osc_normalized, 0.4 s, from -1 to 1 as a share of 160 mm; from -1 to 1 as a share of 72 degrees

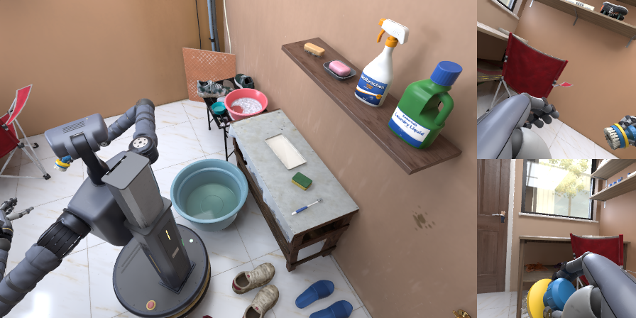R 601 -140 716, 27 76 -59, 80 16 57, 22, tips 15 29 123, 24 66 125, 6 67 124, -10 43 56, -22 42 51. L 550 150 728, 13 -93 -35, -97 -5 -24, 74, tips 15 -2 125, 22 -92 126, 4 -91 126, -12 -92 122, -28 -93 108. Base. Camera -660 338 1847, 29 -59 -76, -90 -43 -1

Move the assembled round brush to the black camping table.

[0.310, -0.217, 0.008, -0.182, 0.015, -0.067, 0.87, 0.000, -0.006, 0.000, 0.000, 0.000, 0.000, -0.005, 0.007, 0.006, 0.000, 0.000, 0.000, 0.000, 0.000, 0.000, 0.133, 0.176, 0.039, 0.114, 0.057, 0.069, -0.56, 0.000, 0.000, 0.000, 0.000, 0.000, 0.000, 0.000, 0.000, 0.000, 0.000, 0.000, 0.000, 0.000, 0.000, 0.000, 0.000, 0.000, 0.000]
